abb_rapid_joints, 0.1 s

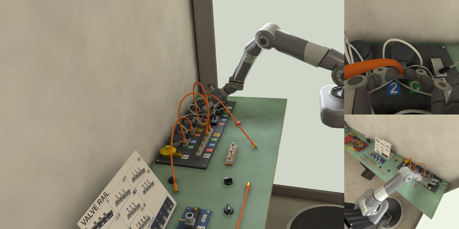R joints 18 65 -13 85 -33 -31 133, 802 -314 56, 75 -14 -64, -14 -99 5, 9, tips 0 -19 159, 30 127 155, 0 13 162, -30 125 157. Torso joints 878. Base. Camera 273 1548 1019, 33 -82 -46, -94 -32 -12
MoveAbsJ [17.6,64.6,-13.3,85.4,-33.1,-31.1,132.9], vmax, fine, tool0;
g_MoveTo 8.7;
Set_thumb [0.0,-19.0,159.4];
Set_index [30.3,126.5,155.2];
Set_middle [0.0,13.1,162.1];
Set_ring [-30.3,124.7,157.0];
Set_torso [878.5];
Set_base [0.0,0.0,0.0];

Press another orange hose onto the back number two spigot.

MoveAbsJ [21.6,64.4,-11.1,86.1,-40.5,-35.8,135.6], vmax, fine, tool0;
g_MoveTo 0.0;
Set_thumb [0.0,9.4,137.9];
Set_index [30.3,126.5,154.9];
Set_middle [0.0,-28.8,124.9];
Set_ring [-30.3,126.6,155.6];
